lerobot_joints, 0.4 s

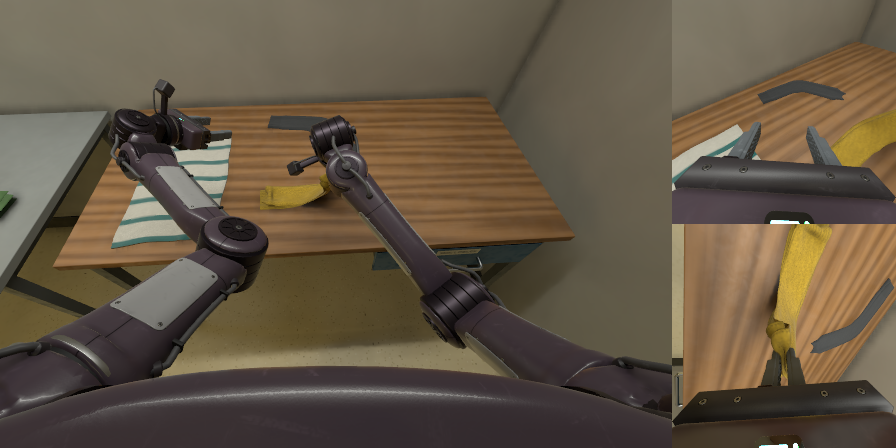R joints 35 -4 -37 79 16 -89 83, 632 2 957, 45 -4 -89, 79 47 38, 8. L joints 54 -17 65 73 -22 -79 110, 734 314 1018, 75 -42 -52, -55 -82 -13, 65. Torso joints 778. Base. Head 0 56. Camera 128 2 1476, 56 0 -83, 0 -100 0
{"right_j1.pos": 34.9, "right_j2.pos": -4.3, "right_j3.pos": -37.2, "right_j4.pos": 78.7, "right_j5.pos": 16.1, "right_j6.pos": -88.9, "right_j7.pos": 83.0, "right_grip.pos": 7, "left_j1.pos": 54.4, "left_j2.pos": -16.7, "left_j3.pos": 65.3, "left_j4.pos": 72.7, "left_j5.pos": -21.8, "left_j6.pos": -78.6, "left_j7.pos": 110.3, "left_grip.pos": 59, "t1.pos": 777.7, "forward.pos": 0.0, "left.pos": 0.0, "turn_left.pos": 0.0, "pan.pos": 0.1, "tilt.pos": 56.0}

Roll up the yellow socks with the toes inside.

{"right_j1.pos": 39.9, "right_j2.pos": -4.9, "right_j3.pos": -44.9, "right_j4.pos": 78.2, "right_j5.pos": 24.1, "right_j6.pos": -82.7, "right_j7.pos": 92.1, "right_grip.pos": 6, "left_j1.pos": 64.6, "left_j2.pos": -18.0, "left_j3.pos": 86.4, "left_j4.pos": 65.5, "left_j5.pos": -30.0, "left_j6.pos": -97.4, "left_j7.pos": 99.9, "left_grip.pos": 59, "t1.pos": 777.7, "forward.pos": 0.2, "left.pos": -0.2, "turn_left.pos": 0.0, "pan.pos": 0.2, "tilt.pos": 56.0}
